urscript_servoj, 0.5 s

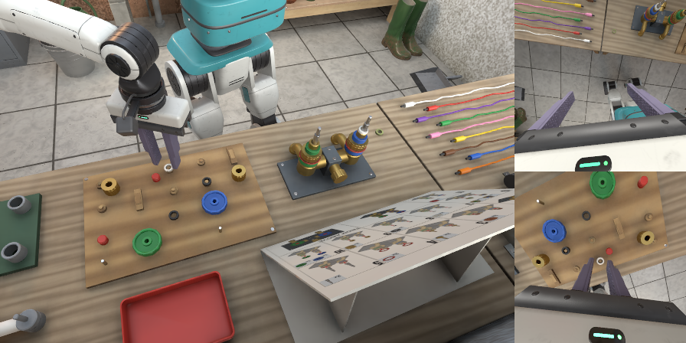R joints 108 81 -114 119 -90 83 -96, 366 -378 900, 0 0 -100, -72 -69 0, 32. L joints 144 50 -106 108 131 -104 59, 341 228 1179, 0 0 -100, 0 -100 0, 128. Torso joints 355. Base. Camera 771 -459 1429, -43 36 -83, 57 82 6
servoj([1.8930, 1.4061, -1.9943, 2.0751, -1.5776, 1.4518, -1.6765]) # right
rq_move(192) # right
servoj([2.5174, 0.8731, -1.8504, 1.8921, 2.2835, -1.8226, 1.0259]) # left
rq_move(0) # left
set_torso([0.355])
set_base([0.000, 0.000, 0.0000])

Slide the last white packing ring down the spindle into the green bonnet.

servoj([1.8458, 1.3987, -2.0139, 2.0663, -1.6125, 1.3968, -1.6739]) # right
